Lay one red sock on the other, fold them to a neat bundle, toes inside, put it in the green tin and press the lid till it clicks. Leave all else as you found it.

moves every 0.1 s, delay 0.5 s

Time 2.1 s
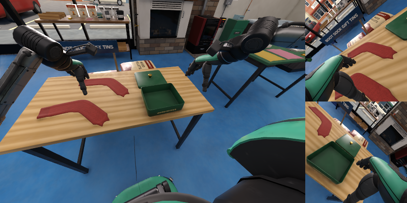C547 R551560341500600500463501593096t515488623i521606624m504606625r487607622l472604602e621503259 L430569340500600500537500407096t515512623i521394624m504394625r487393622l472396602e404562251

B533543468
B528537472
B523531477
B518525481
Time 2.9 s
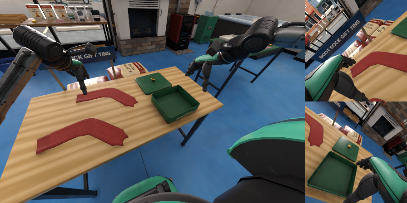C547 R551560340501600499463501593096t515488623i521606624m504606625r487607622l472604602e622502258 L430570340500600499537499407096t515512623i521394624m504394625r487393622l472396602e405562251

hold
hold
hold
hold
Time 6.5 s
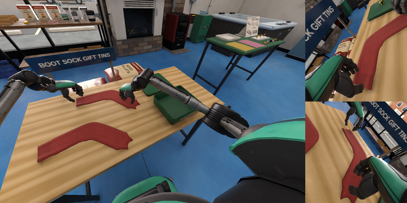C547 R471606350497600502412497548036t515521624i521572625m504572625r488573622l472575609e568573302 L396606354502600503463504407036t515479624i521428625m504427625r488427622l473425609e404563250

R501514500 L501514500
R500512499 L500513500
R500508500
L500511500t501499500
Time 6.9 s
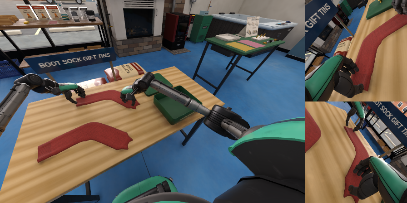C547 R472612349497600502412497547036t515521624i521572625m504572625r488573622l472575609e570575301 L398612354501600503464503407036t515479624i521428625m504427625r488427622l473425609e405565250

hold
Li500501500r500502500l500502500
Rt501499501 Lt502495500i500503500m500501500r500506500l500506500
Rt501502500i500498500m500497500r500496500l500496500 Lt502488499i500506499m500503500r500505500
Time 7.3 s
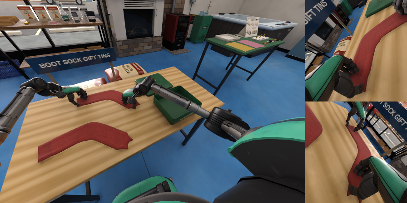C547 R471615350497600502412496547035t514522624i521572625m504572625r488573622l472575609e569576301 L397614355501600504464504407037t514479624i521428625m504427625r488427622l473425609e406566251

R498506501t501503500i500496500m500496500r500495500l500495500 L500507502t503477494i500512497m500506498
R497505502t501504500m500496500r500495500l500495500 L500504503t504467488i499517495m500509497r500502500l500502500
R496504503i500496500m500495500r500495500l500495500 L501503504t504473490i499515496m500509498r500503500l500503500
R497504502t501499500i500496500m500496500r500495500l500495500 L501501504t502485494i500510497m500507499r500504500l500504500
R497504501i500496500m500495500r500495500l500495500 L501501503t502487495i500511497m500506499r500505500l500505500
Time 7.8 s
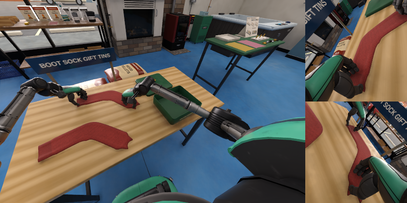C547 R472615350497600502412497547035t514522624i521572625m504572625r488572622l472575609e569576301 L397614355500600503464503407035t514479624i521429625m504428625r488431622l472429609e406566252

R497505502i500496500m500495500r500495500l500495500 L501502503t502486494i500513496m500506499r500505500l500505500
R497505502i500496500m500495500r500495500l500495500 L501502503t502485493i499514495m500506499r500505500l500505500
R497505502i500496500m500495500r500495500l500495500 L501502504t502484493i499515495m500506499r500504500l500504500
R497505502i500496500m500495500r500495500l500495500 L501502504t502483492i499516495m500506499r500503500l500503500
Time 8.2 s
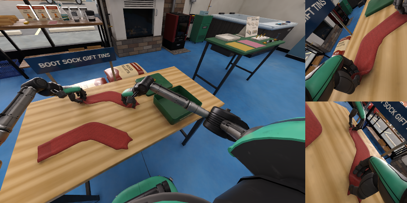C547 R471615350498600502412497547029t515523624i521567625m504566625r488566622l472568609e568576301 L398615355501600503464503407000t517454618i520440623m504438623r488435622l472432609e406565251

R497505502i500496500m500495500r500494500l500495500 L501503504i500517494m501506498r500503500l500503500
R497505502i500496500m500495500r500494500l501495500 L501503504t502482491i500518494m501507498r500503500l500503500
R497505502i500496500m500495500r500494500l501495500 L501503504t502481490
R497505502i500496500m500495500r500494500l500495500 L501503503t502480490i498518493m500507497r500502500l500502500
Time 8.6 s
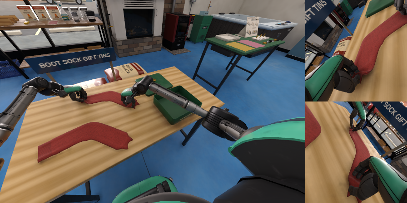C547 R470615350497600502412497547027t514519624i521562625m504561625r488559622l472562609e567576301 L398615356501600503464504407000t517454619i521440624m504441623r488441622l472439609e407565253

R497505502i500496500m500495500l500495500 L501504503t502479490m500507497r500502500l500502500
Ri500496500m500495500l500496500 Li498518492
Ri500496500m500495500 Lt502478489i499519492m500507497r500502500
Ri500496500m500497500 Lm500508497l500501500
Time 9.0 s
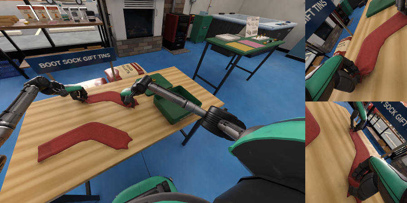C547 R469615351497600502412497547022t514519624i521556625m504555625r488552622l472555609e566576302 L399614358501600504464504407000t517454620i522442625m505443624r488445622l472443609e408564255

R500503500t500505501m500499500 L501502500
R500495499t501520497i499494497m500496498 L501494498i496519492r500501500l500501500
R500486497t503533491i499487494m501493496 L500485497t502478488i495520492m501508496r500501500l501502500
R499478496t504538485i498483492m501491495 L499477494
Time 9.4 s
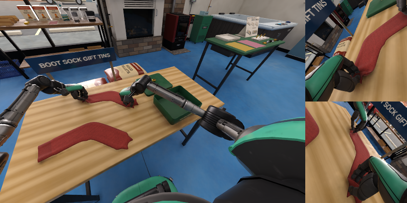C547 R468615352497600502412497547016t515519624i521551625m504549625r488547622l472549609e565576302 L399614359501600504464504407000t517454620i522441625m504444624r488447622l472445609e409563255

R500474493t504532486 L498474490500499500500r500501500
R499472488500498501500i501481491e504491506 L498473484500498500500i503522491
R498472483500495500500t503532486 L497471478500496500500m501509496e479501476
R496471476500493500500 L495470469500494500500
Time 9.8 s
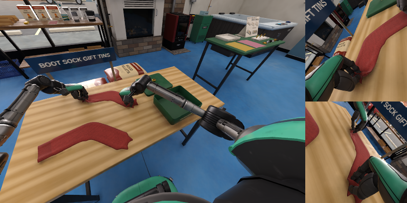C547 R468614351498600502412497547001t515529624i520546624m504545625r488547622l472549609e565575302 L400613358501600503464503407000t516453620i523442625m503445624r488448622l472446609e408563254

R495470471500493500500 L494470461500494500500
R494472466499494500500i498481490 L493473455500494499500
R494477465499494499500 L493477453499495499500
R494486467500495499500 L494485454499495499500
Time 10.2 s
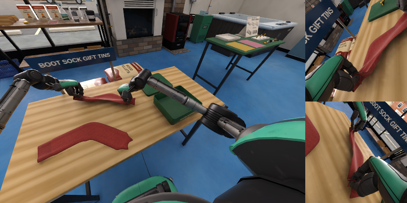C547 R467603347496600502411496546000t516533623i521547624m505545625r488547622l472549609e567572304 L399603353501600504466504406000t513453620i516441626m504444625r488449622l473447609e401564247

R495493469500496500500 L494492457499496500500
R495500470 L494499459
R495504471 L494503461
R495509471 L494509461
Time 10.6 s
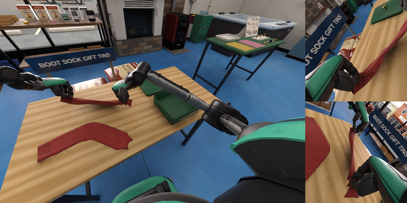C547 R465592336496600501407496538000t516534623i521548625m505545625r488547622l472549609e567571305 L397591338500600504474504403000t513453620i516441626m503444625r488449622l473447609e392565230

R496511474 L494511465
R497508483 L497508478
L499503492
hold
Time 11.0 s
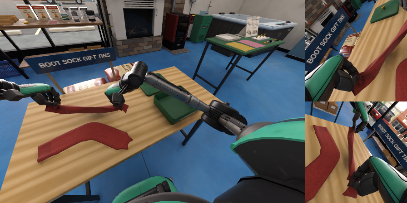C547 R463590323496600502406496533000t517534623i521548625m505545625r488547622l472549609e566572304 L394589321500600504478504402000t513453620i516441626m504444625r488449622l473447609e387564213

hold
hold
hold
R501508489500499499500 L503509490500498499500
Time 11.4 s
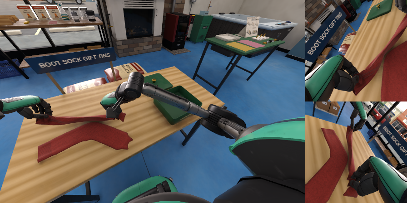C547 R462593315496600502406496533000t517534623i521548625m505545625r488547622l472549609e566575302 L393592309500600504478504402000t513453620i516441626m504445625r488449622l473447609e385561203

R502517480 L506518482500496499500
R503522474500499499500 L506522476
R503519475 L504519476
R504519476 L503519476e496478474
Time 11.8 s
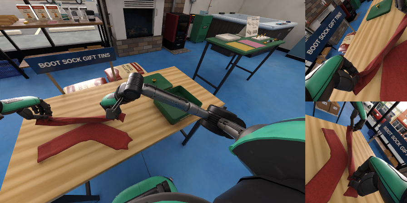C547 R462593315496600501406496533000t517534623i521548625m505545625r488547622l472549609e566575302 L393592309500600503478503402000t513453620i516441626m504445625r488449622l473447609e385561202

R504519477 L503519476
R504520476 L503519476
R503520476 L504519476
R503519476 L505519476e499475485
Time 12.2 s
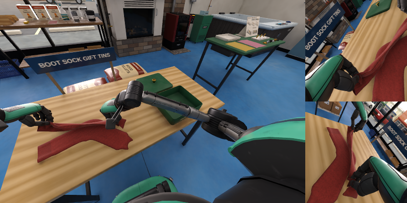C547 R463599307497600501405497532000t517534623i521548625m505545625r488547622l472549609e568578298 L395598302501600503482504402000t513453620i516441626m504445625r488449622l473447609e384557192

R503518477 L504518478e504493484
R503512485 L502512485e505503487
hold
L500500499
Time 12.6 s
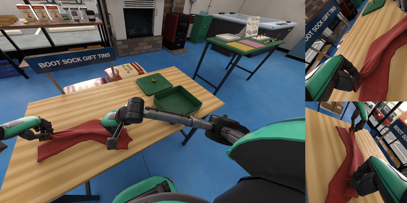C547 R464607297497600501405497532000t517534623i521548625m505545625r488547622l472549609e571582294 L396606293501600504482504402000t513453620i516441626m504445625r488449622l473447609e383545184

hold
hold
R500499500t502528488i498483491m500495496r500502500l500502500 L500499499t505481490i503521492m501507496r500499500l499499500
R500498500t500513496i499498498m499508500r500507500l498508501 L500498500t503497498i504508496m501498499r499491501l499492501
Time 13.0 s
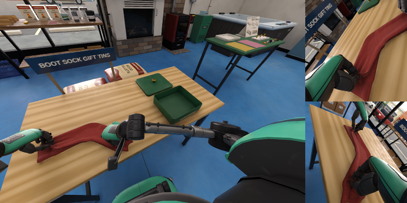C547 R465612290497600501405497532000t517534623i521548625m505545625r488547622l472549609e573584291 L397612286501600504482504402000t513453620i516441626m504445625r488449622l473447609e384544179

R500498500t499492501i500517501m499522501r499519502l498519501 L500498500t502518503i503492499m500488500r500484500l499482501
R500498500t498483501i500523500m500523501r499527501l500525500 L500498500t500527504i502485499m500483500r500482500l500480500
R500498500t499480502i500522500m501516500r500519499 L500498500t500529504i501483501m500485501r501488499l499486499
R500496500t499489501m500511500l502508499 L500496500t500515501i501491500r500491500l501492499
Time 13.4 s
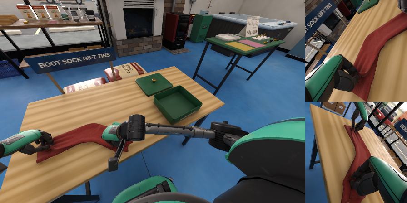C547 R465612290497600501405497532000t517535623i521549625m505545625r488547622l472549609e572584290 L397612285501600503482504402000t514453620i517441626m504445625r488449622l473447609e384544179

R501489501i500504500l501503499 L500489500t500504500m500497500
R503483502500500501500m500504500 L500484499500502500500
R510482506501500503500t500501500r500501500 L500485498500507500500
R517487510502501505500 L501492497500514500500
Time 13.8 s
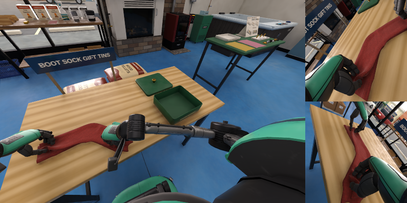C547 R465612290497600501405497532032t515522624i521570626m504568625r487572623l471574610e572584291 L397611285501600503482503402034t515477624i520428625m504428625r488431622l472427610e384544179

R514493508501501504500 L501496498501518500500
L501498498501518499500
L500499497501518499500
R500500500 L500498497501518499500
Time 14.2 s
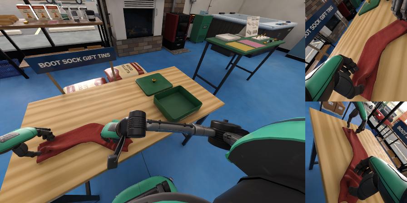C547 R467606291495600502405495532041t515519625i521575625m504574625r487574622l472577609e574583292 L397606285501600503478504402041t515481624i521426625m504425625r487426622l473423609e385545178

L500498497501518500500
L500498497501518500500e498503509
L501499497500518499500
L501499497500518499500
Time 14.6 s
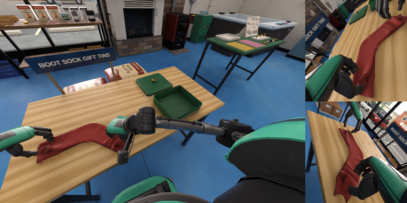C547 R470605293492600503406491533040t515519624i521575625m504574625r487575622l472577609e579581291 L397605284503600504455505411041t515481624i521426625m504425625r487426622l473423609e384544179

L501499497500518499500
L501498498501517500500
L501499499501511500500
L500500499
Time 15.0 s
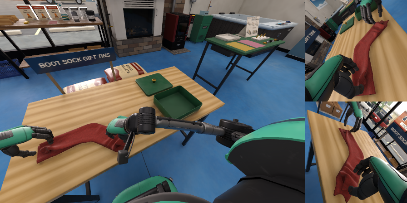C547 R470605294492600503406491533040t515519624i521575625m504574625r487575622l472577609e579581291 L398605283505600505434507425041t515481624i521426625m504425625r487426622l473423609e383545183

hold
hold
R498509494 L500509501
R496518489500501500500 L501519501
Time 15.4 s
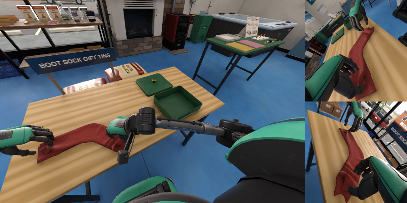C547 R470605294492600503406492533040t515519624i521575625m504574625r487575622l472577609e579581291 L398604282506600505419508441041t515481624i521426625m504425625r487426622l473423609e383551186

R497522488500502500500 L501522501
R498518493 L501517501
R500516497 L501513500500501500500
R500514499 L501512500
R500509500 L499508500
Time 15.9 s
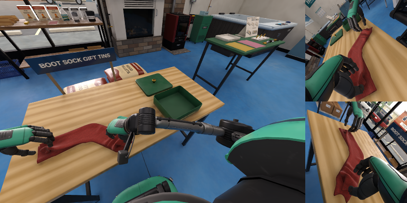C547 R470607292492600503406492533040t515519624i521575625m504574625r487575622l472577609e579583289 L398607282506600504419508442041t515481624i521426625m504425625r487426622l473423609e384553187

R501509500500500500500t501500500
L500505500
Rt502499501
R500508502t503498501 Lt500501501
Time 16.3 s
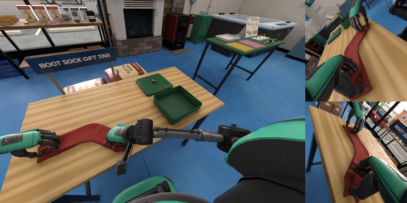C547 R469614290491600503407491535040t514519624i521575625m504574625r487575622l472577609e579584287 L398614283507600504419508442041t515481624i521426625m504425625r487426622l473423609e385557188

R499507502t502502501i500496500m500496500r500496500l500495500 Lt500497501i500502501m500504500r500505500l500504500
R498506502t502503501i500495500m500495500r500495500l500494500 L501504501t500495500i500503500m500505500r500506500l500505500
R497505502i500494500r500495500l500494500 L502504502i500504500m500505500r500506500l500505500
R497505503t501504500i500494500m500495500r500495500l500495500 L503504503t500495500i500505500m500505500r500506500l500505500
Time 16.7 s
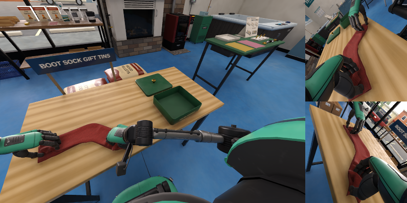C547 R469614290492600503407491534039t513521624i521575626m504574625r487575622l472577609e579585287 L398614283506600504419507442040t515480624i521425625m504425625r487426622l473423609e385557189

R497505503t501500500i500494500m500495500r500495500l500495500 L503503502m500505500r500506500l500505500
R497505503i500494500m500495500r500495500l500495500 L503503502t500496500i500504500m500505500r500506500l500505500
R496505502t501500500i500494500m500495500r500495500l500495500 L503504502t501495500i500505500m500505500r500506500l500505500
R496505502i500494500m500495500r500495500l500495500 L503504502i500505500m500505500r500506500l500505500
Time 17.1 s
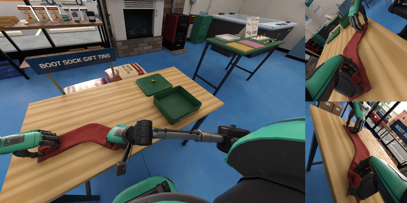C547 R468614290492600503407492534036t514520624i521571626m504571625r487571622l472572609e578585288 L398614283505600504419507442035t515479624i521428625m504429625r487431622l472427609e385557189

R496505502i500494500m500495500r500495500l500495500 L503504502t501495500i500505500m500505500r500506499l500505500
R497506503i500493500m500495500r500495500l501495500 L502504502t501495500i500505500m500505500r500506499l500505500
R497506503i500493499m500495500r500495500l501495500 L502504502t501495500i500505500m500505500r500506500l500505500
R497506503i500493499m500495500r500495500l500495500 L502504502t500495500i500505500m500505500r500505500l500505500
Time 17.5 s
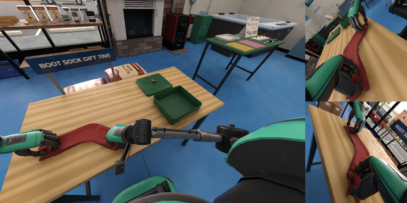C547 R468614290492600503407492535031t514518624i521564626m504565625r487565622l472566609e577585288 L399614284506600504419507442027t514475624i521433625m504434625r487438622l472433609e385558189

R496506503i500493499m500495500r500495500l500495500 L502504502t500495500i500506500m500506500r500505500l500505500
R496506502m500495500r500495500l500495500 L502504502t500495500i500506500m500506500r500505500l500505500
R496506502i500495499m500495500r500494500l500495500 L502504502t500494500i500506500m500506500l500505500
R497506502m500495500r500494500l500495500 L502505502t500494500i500507500m500506500l501505500
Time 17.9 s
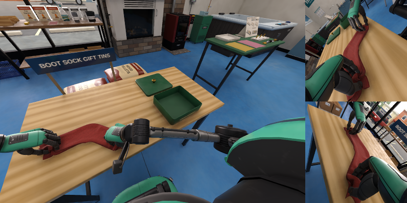C547 R466614291492600503407492534026t514517624i521556626m504559625r487559622l472559609e576585288 L400614285506600505419508442016t515470624i521439626m504440626r487446621l472440609e385559190

R497506503m500494500 L502505501t500496499i500507498m500506499l501504500
Rt503518498i499496498m500497498 Lt501491498i500505499m500502499
Rt504532493i499489495m500494496 Lt503476492i499511496m501506497
Rt505541486i498484492m501492495 Lt505463485i498516493m501509495
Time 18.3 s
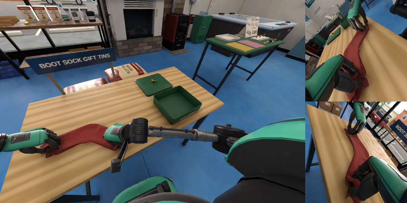C547 R465614291492600503406492534020t513516624i521549625m504553626r487552622l472553609e574586288 L401614285506600505419508442006t515466625i521445626m504446626r487452622l472446609e385559190

R499502501t505536486m501491496 L500505500t506459480i497520490m501511494
R496492502t505534486i499486492 L500503500
R491482505500499500500t505535486m500491496e489496511 L500502500
R486475509499497498500t505535485e479493519 L500502500500500499500
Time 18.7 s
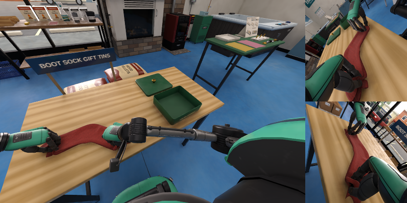C547 R464614292492600503406492534006t514524624i520543623m504547625r487547622l472549609e574586288 L402614286506600505419508442003t514468626i522449626m504449626r487453622l473451609e385560190

R481474512498494496500 L500502499501500498500
R476474515498491494500 L500502499501500497500
R472475517498489492500 L500502499501500497500
R470477516498488492500 L500503500502500497500
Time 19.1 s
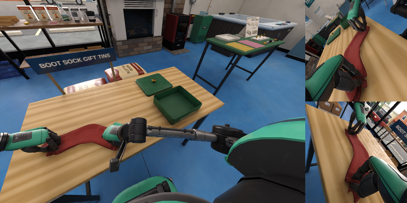C547 R463612292492600503407491534001t514530624i521544624m505547625r487547622l472549609e572585290 L402614286506600505419508442001t514465625i522449626m504449626r487453622l473451609e385559190

R468481514498487493500 L500503499502500497500
R465487510499485494500 L500502499501500497500
R462493508500484495500 L500503499501500497500
R462499504500484495500 L500503499501500497500
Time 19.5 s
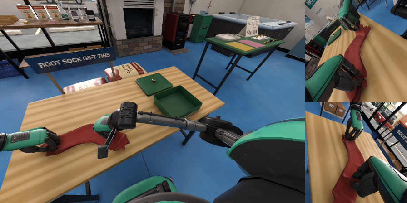C547 R456602297498600501403498526000t514531624i521545624m502546625r487547622l472549609e558580299 L402613285509599506419511442001t514464625i522449626m504448626r487453622l473451609e386559189

R464505501500485495500 L500503499502500498500
R467512498501486495500 L500503499502500498500
R469517495501487496500 L500503499501500498500
R473521494501490496500e471486493 L500503500500500498500
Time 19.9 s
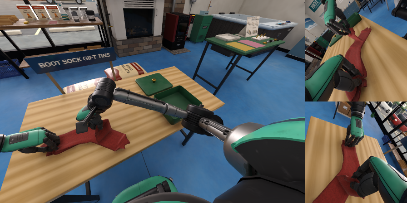C547 R443595301509600499401509506000t515531624i521545624m502546625r487547622l472549609e540572304 L402613286512599508420515442001t514464625i522449626m504448626r487453622l473451609e386560189

R477522495501493497500e477484496
R482523497501497498500e483486497
R487521498501499499500e488492497
R493513499e494496499
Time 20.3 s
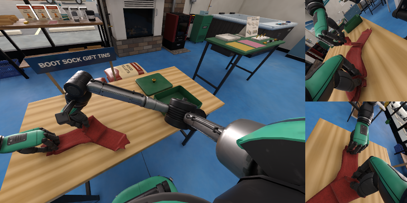C547 R429598302516599502402517486000t515531624i521545624m503546625r487547622l472549609e524566302 L402613285515598511420519443001t514464625i522449626m504448626r487453622l473451609e387561188

hold
hold
hold
R500499500t503528489i499489495m502496497r500504500l499504501e500496503
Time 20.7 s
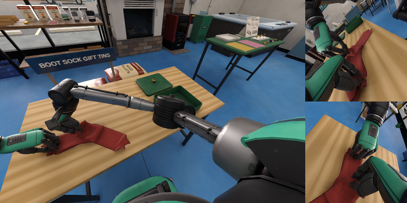C547 R420607300521598505405521477000t515531624i521545624m503546625r487547622l472549609e515561300 L402614286516598511420519443001t514464625i522449626m504448626r487453622l473451609e387561188

R500498500t501511497i500507501m501510501r499514501l498511501e500493504
R500495501t500493500i501522502m500524501r500523501l499522501e500490505
R500486501t500487501i502526501m500525501r500524501l501522500e500483508
R501475500t500483501i501523498m501517499r501513499l502515499e501475513
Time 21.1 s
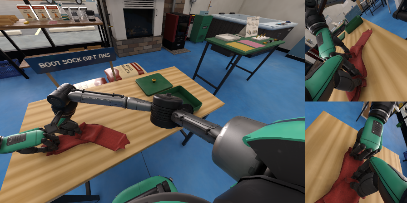C547 R419609300521598506405521477000t515531624i521545624m503546625r487547622l472549609e515560300 L402613286516598511420519443001t514464625i522449626m504448626r487453622l473451609e387561188

R504470500500501500500t500491501i501512499m501508500r501506499l502508499e505475514
R511473499499503501500t500498500i500503500e512487513
R524482498499508503500e530502516
R538492497500513506500e548511519
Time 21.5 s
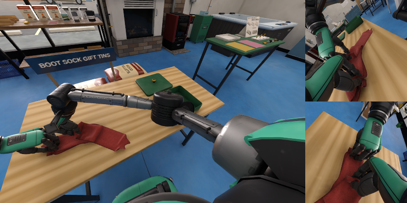C547 R419608300521598506405521477014t515531623i520558627m503562626r487565623l470565611e515556302 L402614286516598511420519443001t514464625i522449626m504448626r487453622l473451609e387561188

R547498496500516507500
R550500495500517508500
R551501494500517507500
R551501494500517507500
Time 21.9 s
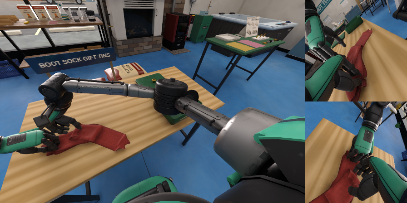C547 R422597299520598505404520480041t515519624i521575625m504574626r488575622l473577610e521550308 L402614286516598511420519443001t515464625i522449626m504448626r487453622l473451609e387561188

R551501494500516507500
R550502494500516507500
R545505495500515506500
R537510496500513505500
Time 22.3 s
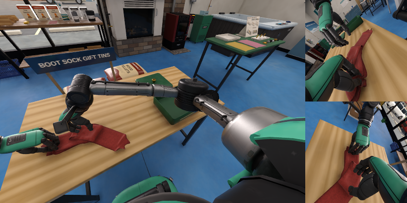C547 R440596297509600502400509502040t515519624i521574626m504574626r488575622l473577610e545556314 L402613286516598511420519443001t514464625i522449626m504448626r487453622l473451609e387561188

R523519498500508503500
R511525499
R503519500
hold
